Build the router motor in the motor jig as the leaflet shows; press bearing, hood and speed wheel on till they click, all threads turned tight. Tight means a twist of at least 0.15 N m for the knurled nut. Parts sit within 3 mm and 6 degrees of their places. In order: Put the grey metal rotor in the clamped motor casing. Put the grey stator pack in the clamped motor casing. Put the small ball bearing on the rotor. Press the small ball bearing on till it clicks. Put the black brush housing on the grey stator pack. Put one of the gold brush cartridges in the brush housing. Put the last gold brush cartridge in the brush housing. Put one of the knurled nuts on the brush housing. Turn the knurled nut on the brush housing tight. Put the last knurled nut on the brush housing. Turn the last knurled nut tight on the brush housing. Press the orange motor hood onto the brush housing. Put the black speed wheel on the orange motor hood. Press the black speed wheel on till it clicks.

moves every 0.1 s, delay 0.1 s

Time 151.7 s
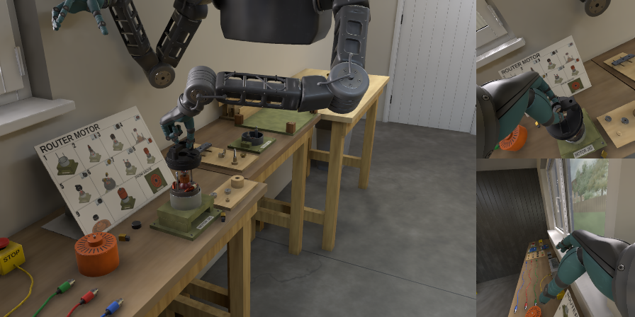C524 R395539552520566428418472451096t515488623i521606624m504606625r487607622e426589647 L460616536510598519589500454011t515472625i516436625m506455563r490457556e565572518

hold
hold
L500504501499498499500
L500509502499496499500
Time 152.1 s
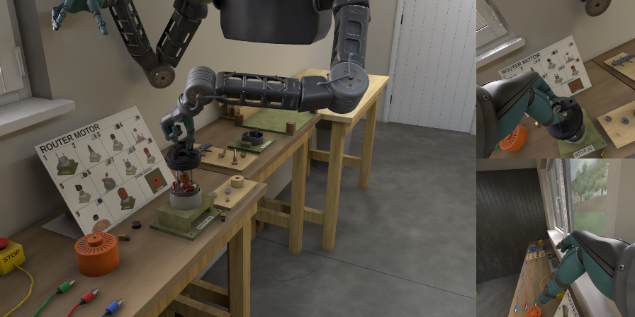C524 R395539552520566428418472451096t515488623i521606624m504606625r487607622e426589647 L460616536510598519589500455011t515472625i516436625m506455563r490457556e564572518

L501514502
L500516500500498500500
L500515499
L500513500
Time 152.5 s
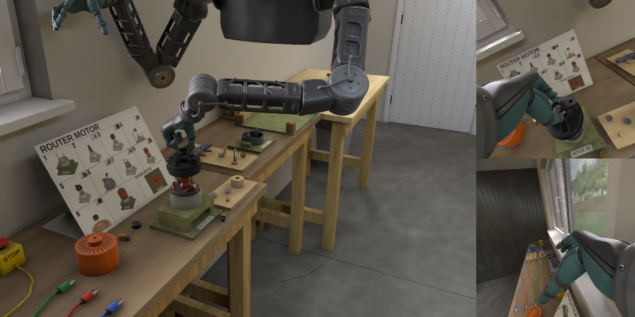C524 R395539552520566428418472451096t515488623i521606624m504606625r487607622e426589647 L460622536510598519591499458012t515472625i516436625m506455563r490457556e565574520

L500511500
L499508500
L500505500
L500504500t504478493i502520493
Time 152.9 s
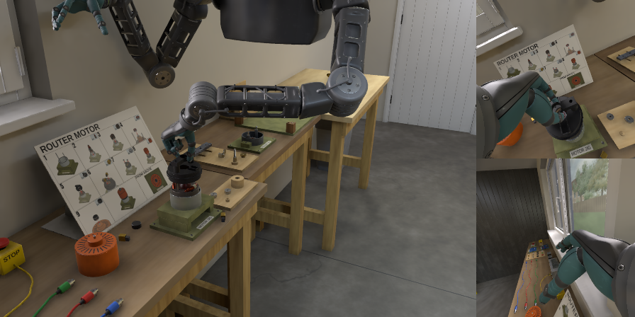C524 R395539552520566428418472451096t515488623i521606624m504606625r487607622e426589647 L460626536510598519591499458012t515472625i516436625m506455563r490457556e565575521

hold
hold
hold
L500506500499501500500
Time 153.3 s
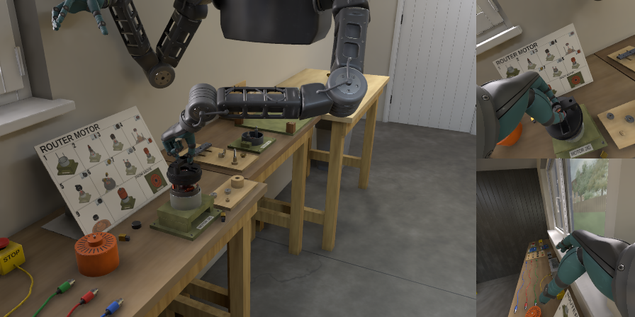C524 R395539552520566428418472451096t515488623i521606624m504606625r487607622e426589647 L460627536510598518591499458011t516472625i515436625m507455563r490457556e565576521

L500513500
L500517500499501500500
L500516500499501501500
L500513500
